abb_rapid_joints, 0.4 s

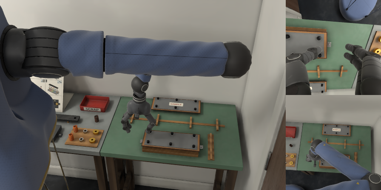R joints 49 81 -82 128 -63 -22 47, 422 -461 914, 2 6 -100, 13 99 7, 71, tips 0 -48 176, 15 46 177, -15 46 176. Torso joints 907. Base. Camera -705 -554 1909, 82 5 -57, 4 -100 -3
MoveAbsJ [49.1,81.4,-82.0,127.6,-63.3,-21.9,46.9], vmax, fine, tool0;
g_MoveTo 70.7;
Set_thumb [0.0,-47.5,175.7];
Set_index [15.2,45.7,176.7];
Set_middle [-15.2,45.6,176.5];
Set_torso [906.6];
Set_base [0.0,0.0,0.0];

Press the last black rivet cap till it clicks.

MoveAbsJ [52.6,78.8,-83.7,122.6,-63.8,-19.7,45.1], vmax, fine, tool0;
Set_thumb [0.0,-47.4,175.4];
Set_index [15.2,45.6,176.4];
Set_middle [-15.2,45.5,176.5];
Set_base [-0.1,0.0,0.0];
